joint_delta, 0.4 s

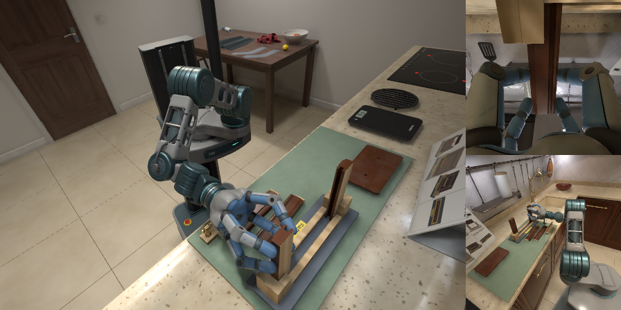R joints -35 92 47 95 -78 -16 -95, 723 -123 1096, 97 23 2, -18 68 71, 56, tips 0 -38 156, 37 0 157, 0 37 157, -38 0 157. Torso joints 588. Base. Camera 899 -276 1500, -70 34 -63, 50 86 -9

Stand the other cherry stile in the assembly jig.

R500499501500500500500521t500489501i512500501m500512500r488500500 B500500500
